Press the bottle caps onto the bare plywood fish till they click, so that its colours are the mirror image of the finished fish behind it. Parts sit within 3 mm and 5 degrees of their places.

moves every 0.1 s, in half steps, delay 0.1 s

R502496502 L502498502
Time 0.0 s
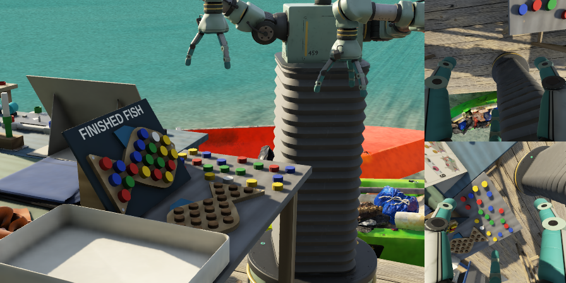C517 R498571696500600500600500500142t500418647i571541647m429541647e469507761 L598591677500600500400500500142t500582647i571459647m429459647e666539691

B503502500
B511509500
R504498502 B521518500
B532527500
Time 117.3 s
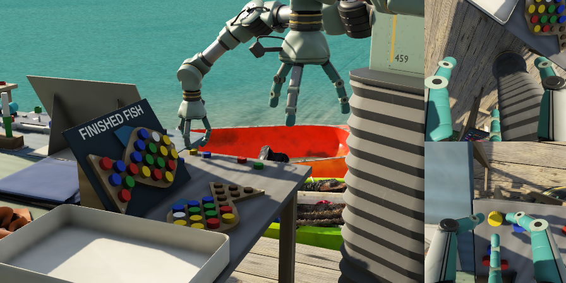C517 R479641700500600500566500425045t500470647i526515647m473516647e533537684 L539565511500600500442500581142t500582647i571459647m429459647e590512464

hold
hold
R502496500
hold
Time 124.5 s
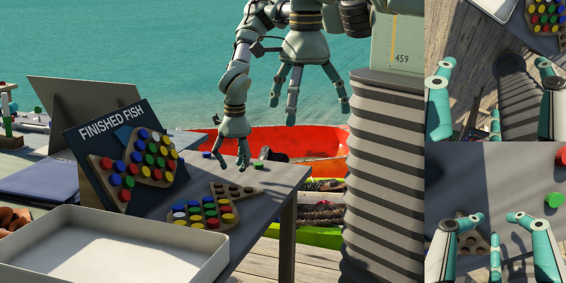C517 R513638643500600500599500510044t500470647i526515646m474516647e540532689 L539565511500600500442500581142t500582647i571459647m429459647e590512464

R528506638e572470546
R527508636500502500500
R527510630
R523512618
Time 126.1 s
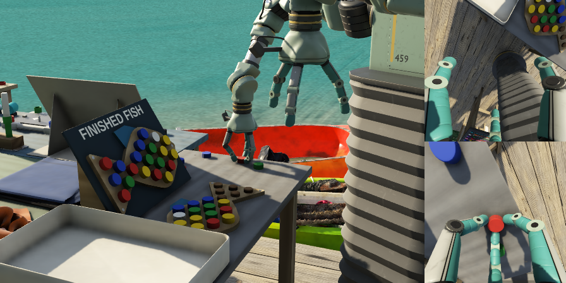C517 R519646678500600500600500508028t500479647i520512646m481511647e552527696 L539565511500600500442500581142t500582647i571459647m429459647e590512464

R504492500t500505500i496497500m505497500
R504472500t500505498i494496497m506496497
R501452494t500513493i483489490m518490490
R494450466t500522487i473484482m527484481
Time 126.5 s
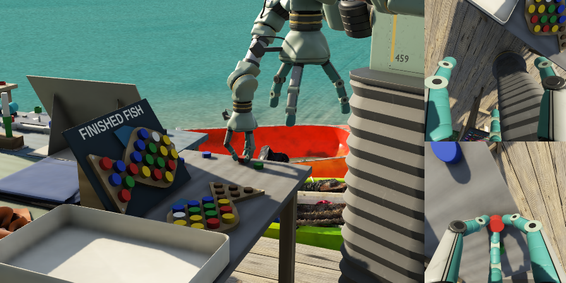C517 R519642677500600500600500508024t500481647i518511646m482510647e554525697 L539565511500600500442500581142t500582647i571459647m429459647e590512464

R488464431500498500500t500524486i472484480m529484479
R480478396t500523487i472484481m528484480
R476486378
R473490370500498500500
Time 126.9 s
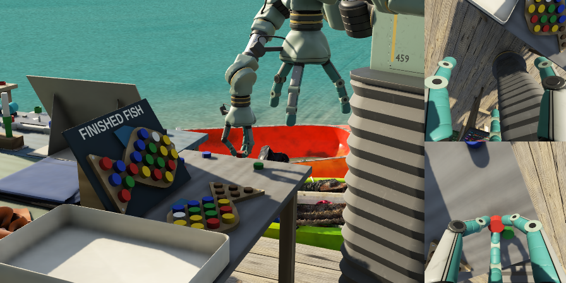C517 R516638663500600500600500509023t500482646i518511646m483510646e550526695 L539565511500600500442500581142t500582647i571459647m429459647e590512464

R473492370
R475492370
R475492370
R475494370500498502500
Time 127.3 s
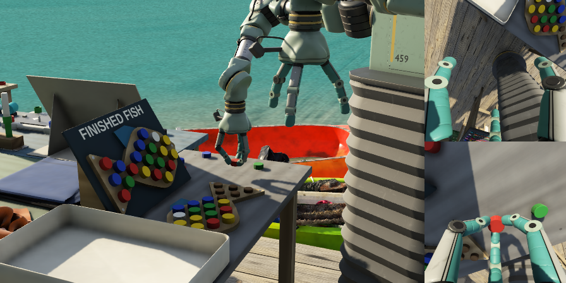C517 R510637638500600501600500510023t500482646i518511646m483510646e538533688 L539565511500600500442500581142t500582647i571459647m429459647e590512464

R473496370
R475498370500498500500e416540415
R473498370e417534407
R475500370500498500500e420530398
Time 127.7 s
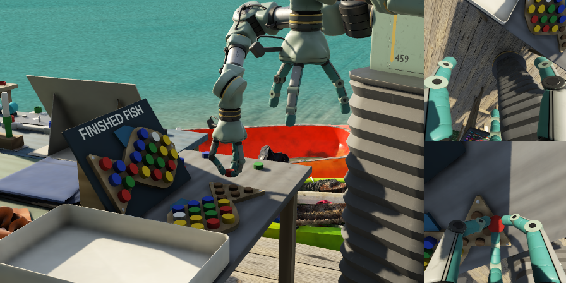C517 R506637618500600501599500511023t500482646i518511646m483510646e524539674 L539565511500600500442500581142t500582647i571459647m429459647e590512464

R476500374
R479504390
R484506411
R492504449
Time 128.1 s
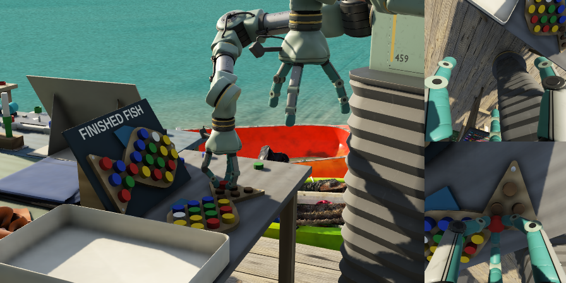C517 R502638598500600501599500512023t500482646i518511646m483510646e513544658 L539565511500600500442500581142t500582647i571459647m429459647e590512464

R497500476
hold
hold
hold
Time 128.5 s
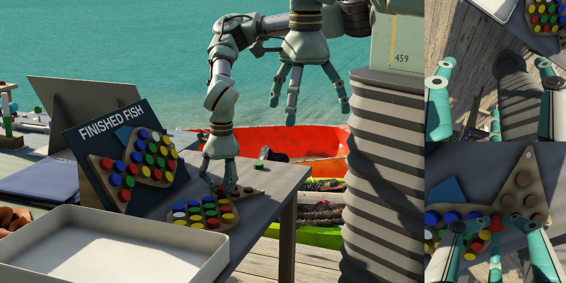C517 R501638595500600501599500512023t500482646i518511646m483510646e512545655 L539565512500600500442500581142t500582647i571459647m429459647e590512464

hold
hold
R502506500
R502518500
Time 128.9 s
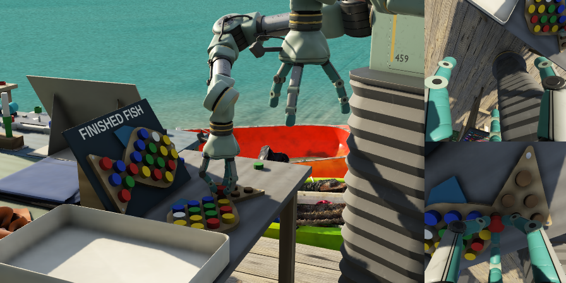C517 R501638595500600501599500512023t500482646i518511646m483510646e512545655 L539565511500600500442500581142t500582647i571459647m429459647e590512464

R502528500
R502534500
R502538500
R502536500
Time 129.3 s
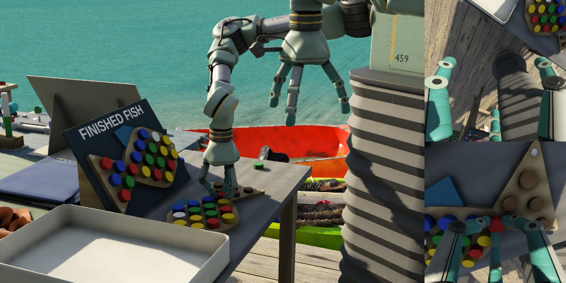C517 R501644595499600500599501511022t500483645i518511645m484510645e512548654 L539565512500600500442500581142t500582647i571459647m429459647e590512464

R504534502500498500500
R504530502
hold
hold
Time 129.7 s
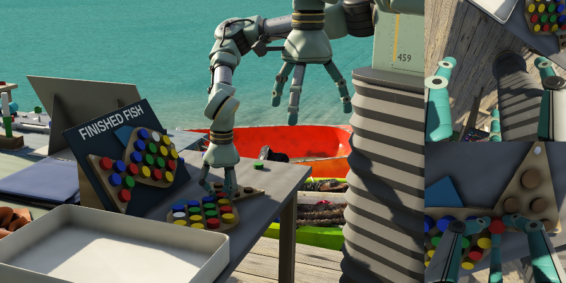C517 R501644595498600500599501512022t500483645i519511645m484511644e512548654 L539565511500600500442500581142t500582647i571459647m429459647e590512464

R504512502t500511495i485491493m514491493
R504496502t500499500i499499500m500499500
R504492502t500498500i501500500m499500500
R504490502t500498500i502501500m498501500
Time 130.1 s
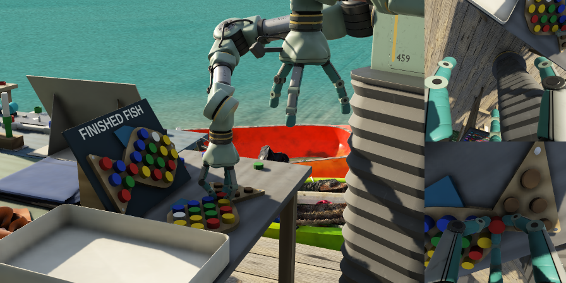C517 R501644595500600501599500512026t500481645i520512645m483512645e512548654 L538565511500600500442500581142t500582647i571459647m429459647e590512464

Rt500497500i502501500m498501500
R506486501t500492501i505503501m494503501
R506468499t500491501i506503501m493503501
R505452506t500493501i503502501m494502501
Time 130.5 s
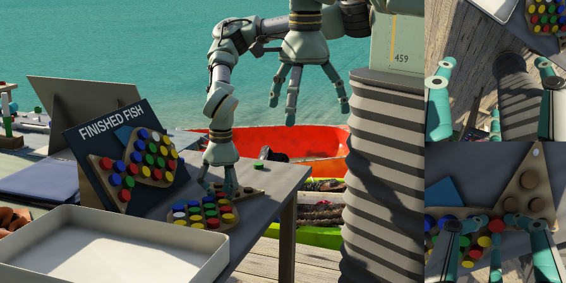C517 R501642595500600501599500512038t500474646i525515646m477514646e512547655 L539565511500600500442500581142t500582647i571459647m429459647e590512464

R500454534t500496501i501500501
R494472571
R492488606500502500500
R490496624i501500500
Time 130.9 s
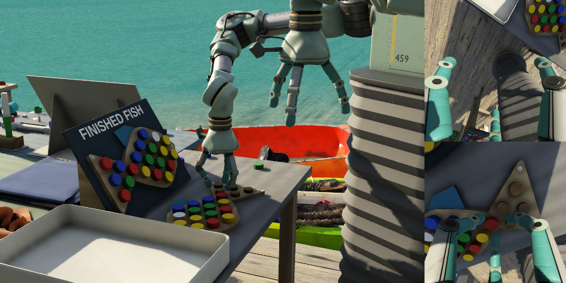C517 R500636604499600501599500512044t500470647i526515647m474515646e516543664 L539565511500600500442500581142t500582647i571459647m429459647e590512464

R489498632
R489500634
R487500632500502500500
R489500632
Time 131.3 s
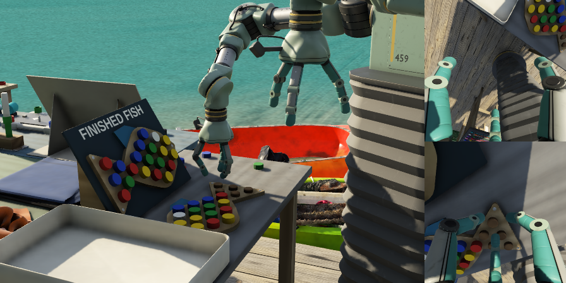C517 R497637630500600500599500511044t500470647i527515647m474515646e527538678 L539565512500600500442500581142t500582647i571459647m429459647e590512464

R487500632
R489502634
R489504634
R489504634
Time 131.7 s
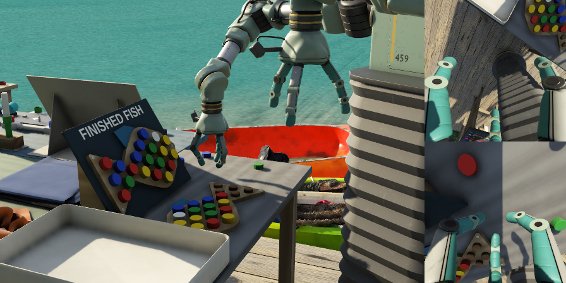C517 R495637651500600500599500511044t500470647i527515647m474515646e536533687 L539565511500600500442500581142t500582647i571459647m429459647e590512464

R489504634500502500500e533490522
R489504634e526496517
R489506632e517502512 Le496504502
R486506628
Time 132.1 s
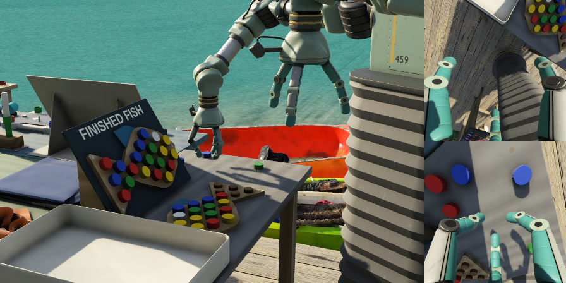C517 R492639674500600500600500510044t500470647i527515647m474515646e541531691 L539565511500600500442500581142t500582647i571459647m429459647e590513464

R489506612
R492508589
R498506553
R499500524
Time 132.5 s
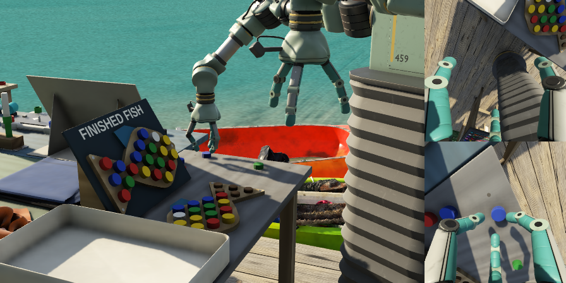C517 R490641691500600500600500510044t500470647i527515647m474515646e541532690 L539565512500600500442500581142t500582647i571459647m429459647e590513464

hold
R504496500
hold
R504500498500502500500t500504500i496498500m503498501
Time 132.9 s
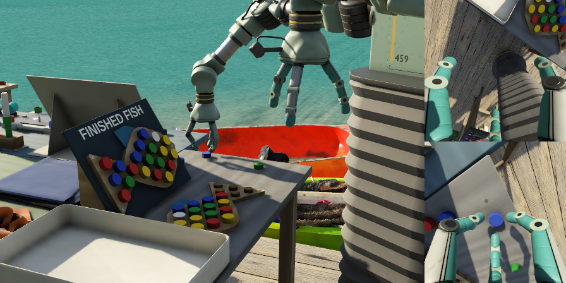C517 R490641692500600500600500510044t500470647i527515647m474515646e541532690 L539565511500600500442500581142t500582647i571459647m429459647e590513464

R504514500t500505500i495497500
R506528499500504502500t500505500m504497500
R506528499t500505500i495497500m505497500
R506516497t500505500i495497500m505497500
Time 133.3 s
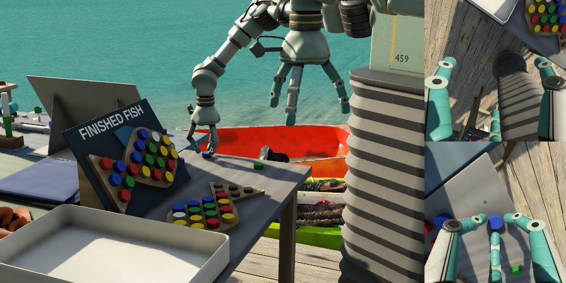C517 R490645692499600500600501508031t500477647i521512647m479512647e539533689 L539565511500600500442500581142t500582647i571459647m429459647e590513464

R504504498500500500500t500505500i495497500m505497500
Rt500505500i495497500m505497500
Rt500504498i494497497m506497497
R504492500t500513493i483490490m517490490
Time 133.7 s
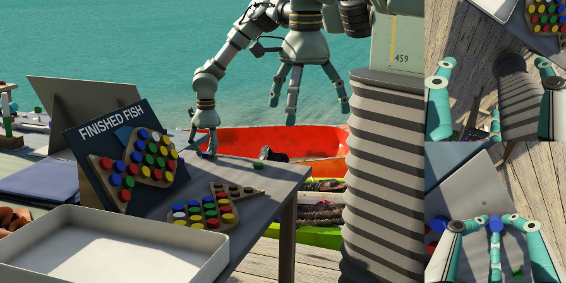C517 R491646692500600500600500508026t500480647i518510647m482511647e538534688 L539565511500600500442500581142t500582647i571459647m429459647e590513464

R502472500t500522488i473484481m527484481
R503452494t500524486i471483479m529483479
R506448463t500523487m529484480
R510462426500498500500i472484481
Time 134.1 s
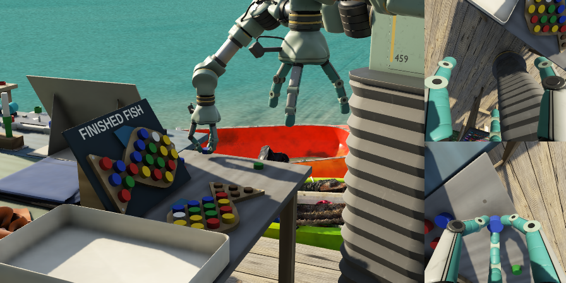C517 R491640691500600500600500508023t500481646i517510646m483510646e542531691 L538565512500600500442500581142t500582647i571459647m429459647e590513464

R514476392
R516484375500496500500
R517488365
R517492363500496500500
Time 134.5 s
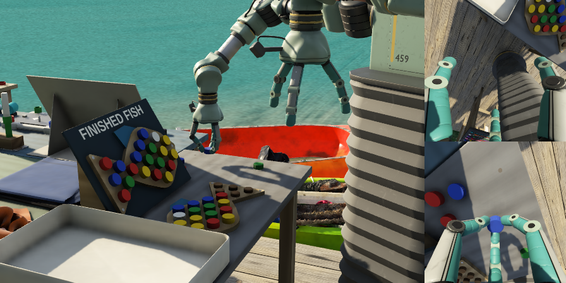C517 R493637668500600500599500510023t500481646i517510646m483510646e542530691 L539565511500600500442500581142t500582647i571459647m429459647e590513464

R517492365
R517494365500496500500
R517494365
R517496365500496500500
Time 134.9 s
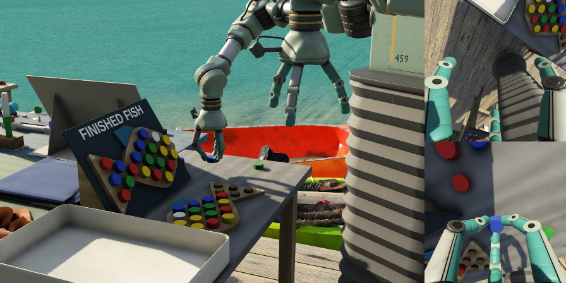C517 R495637647500600500599500512023t500481646i517510646m483510646e535533686 L539565511500600500442500581142t500582647i571459647m429459647e590513464

R517496365
R517498365498496500500e434528435
R517500365
R517500369500496500500
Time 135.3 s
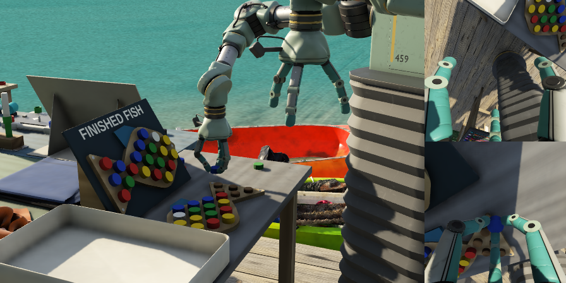C517 R498637624499600500599501514023t500481646i517510646m483510646e525538676 L539565511500600500442500581142t500582647i571459647m429459647e590513464

R515504386
R514506408
R508504445
hold
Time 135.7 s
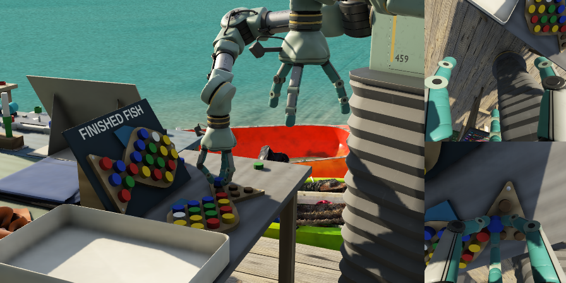C517 R500638607500600501599500515023t500481646i517510646m483510646e517543665 L539565511500600500442500581142t500582647i571459647m429459647e590513464

hold
hold
hold
R504508502
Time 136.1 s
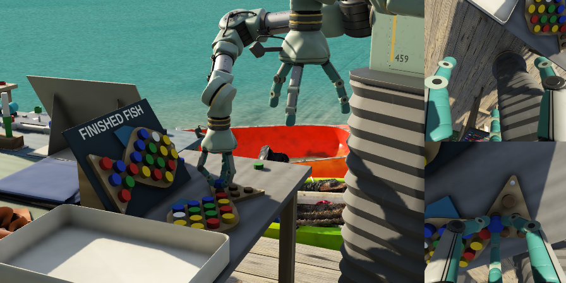C517 R500638606500600500599500515023t500481646i517510646m483510646e517543664 L539565512500600500442500581142t500582647i571459647m429459647e590513464

R504518502
R504530502
R504534500
R502538500
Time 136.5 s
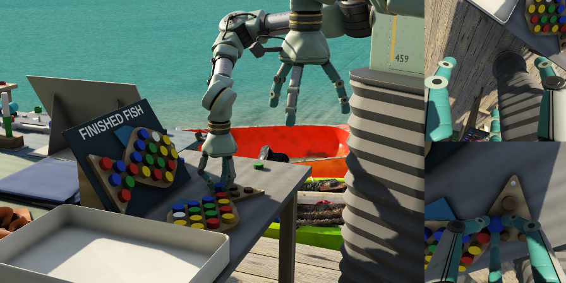C517 R500643606500600500599500515023t500481645i517510646m483510646e516545663 L539565511500600500442500581142t500582647i571459647m429459647e590513464

R504536500
R504534502
hold
hold
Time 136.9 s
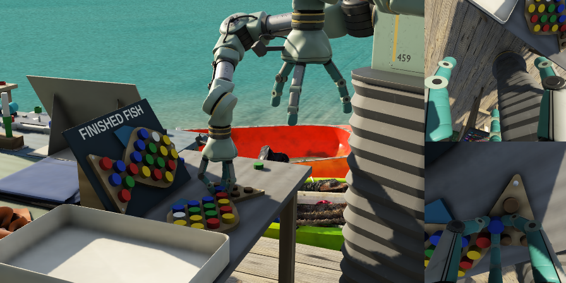C517 R500644606499600500599501514022t500482645i518510645m484510645e516546662 L540565511500600500442500581142t500582647i571459647m429459647e590513464

hold
R504512502t500511495i484491493m515491493
R504496502t500499500i499499500m500499500
R504492502t500498500i501500500m499500500
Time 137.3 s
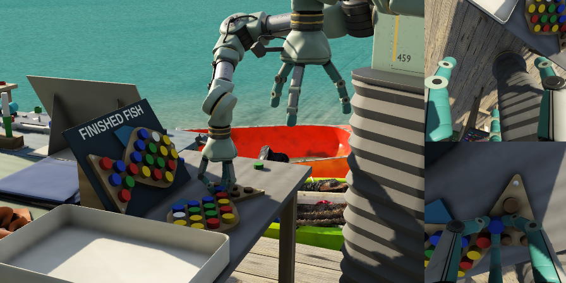C517 R500644606500600500599500514024t500480645i518510645m483510645e516546662 L539565511500600500442500581142t500582647i571459647m429459647e590513464

R504492502t500498500i502501500m498501500
R504490502t500497500i502501500m498501500
R504484500t500493500i505503500m494503500
R504466500t500493501i505503501m493504501
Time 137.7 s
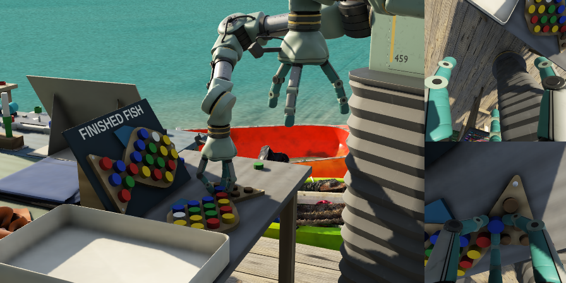C517 R500643607500600500599500515032t500476645i521512645m480512645e516545663 L538565511500600500442500581142t500582647i571459647m429459647e590513464

R507452505t500494501m494503501
R520456532t500497501i503502501
R539474564500502500500t500498501
R555490596
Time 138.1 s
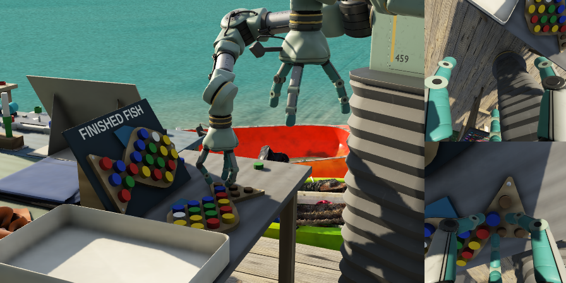C517 R502636611500600500599500515044t500470646i526515646m474515646e520541669 L539565511500600500442500581142t500582647i571459647m429459647e590513464

R565498613500504500500
R570502621
R570504621500504500500
R570506621
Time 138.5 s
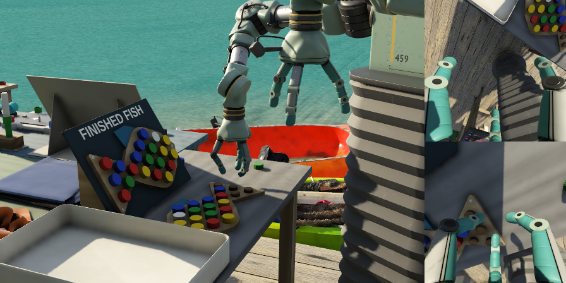C517 R513637631500600500599500513044t500470647i526515646m474515646e533535684 L539565512500600500442500581142t500582647i571459647m429459647e590513464

R570506621500504500500e584458563 Le496504502
R570510621500504500500e585460557
R568512617
R560514604500504500500
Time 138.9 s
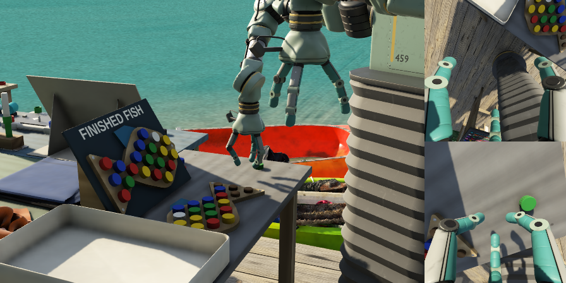C517 R525639652499600500599501510044t500470647i526515646m474515646e548528694 L539565511500600500442500581142t500582647i571459647m429459647e590513464

R548512583
R530508549
R515502522
hold
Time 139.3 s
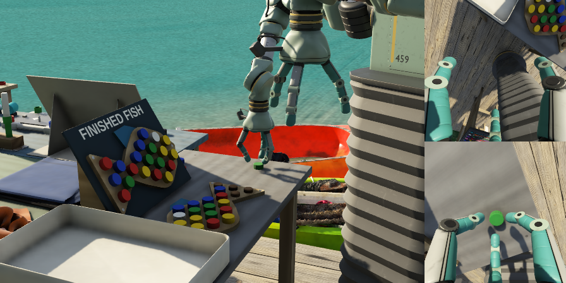C517 R531641663500600500600500509044t500470647i526515646m474515646e554524697 L539565512500600500442500581142t500582647i571459647m429459647e590513464

hold
hold
R504514498t500504500i497498500m503498500
R504530498500502500500t500505500i496498500
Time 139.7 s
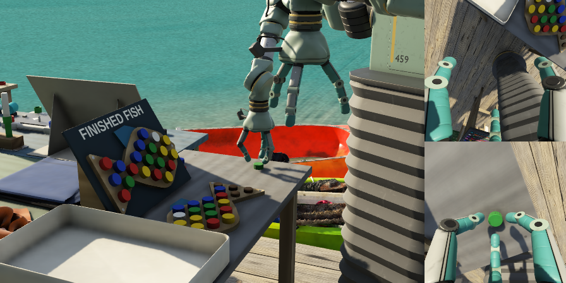C517 R531641663500600500600500509043t500471647i526515646m474515646e554525697 L539565511500600500442500581142t500582647i571459647m429459647e590513464

R502530498t500505500i496498500m503498500
R502518498t500505500i496498500m503498500
Rt500505500i496498500m503498500
Rt500505500i496498500m503498500
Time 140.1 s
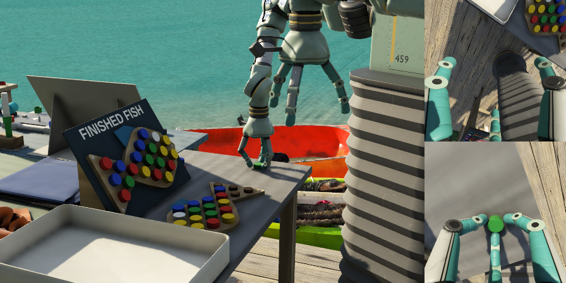C517 R531646663500600500600500508032t500477647i521512647m478513646e550527696 L538565511500600500442500581142t500582647i571459647m429459647e590513464

Rt500505500i496498500m504498500
R504492500t500505500i496498500
R502472500t500504498i495497498m505497498
R499452494t500513493i483490490m516490491
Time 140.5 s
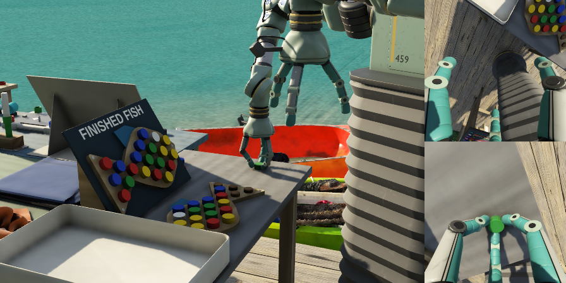C517 R531644663500600500600500508026t500481647i518511647m480511646e551527696 L539565511500600500442500581142t500582647i571459647m429459647e590513464

R490450465t500521488i473484482m526485483
R480462430t500523487i471483480m529484481
R468476395i473483481
R460484378
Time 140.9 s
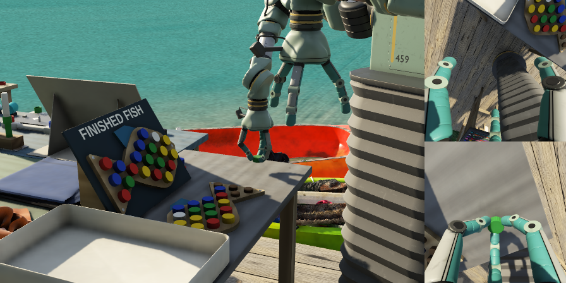C517 R527637651500600500600500508023t500483646i516511646m481510645e550526695 L539565511500600500442500581142t500582647i571459647m429459647e590513464

R457488368
R457490366
R459492366
R459494368
